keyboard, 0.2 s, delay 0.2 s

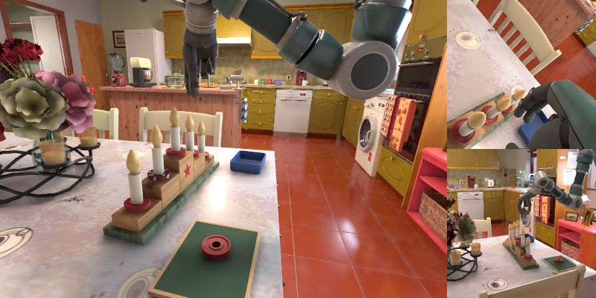R -70 33 562, 0 100 -1, -16 1 99, 35, tips 16 25 123, 23 75 125, 6 75 124, -10 40 65, -21 39 59. Base. Camera 297, 1 30 95, 100 -2 0

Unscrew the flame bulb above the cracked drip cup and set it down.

> a22 f5 s25 e9 z12
